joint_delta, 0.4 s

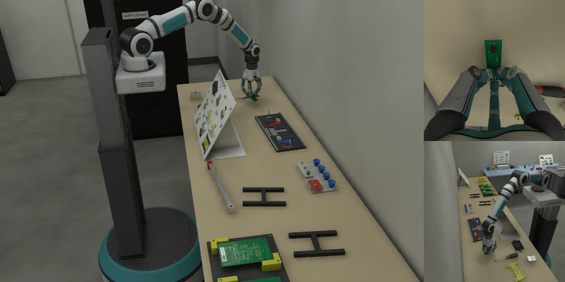R joints -31 69 67 0 44 -101, 623 341 61, 0 0 -100, -67 74 0, 15, tips 0 -11 146, 11 -4 145, 13 17 146, -8 12 148, -22 -7 146. Torso joints 871. Base. Camera 228 -1739 977, 6 87 -50, 99 -10 -5

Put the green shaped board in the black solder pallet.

R502440562497472536485t500511494i489505493m490488492r512484488l514505493 B500500500
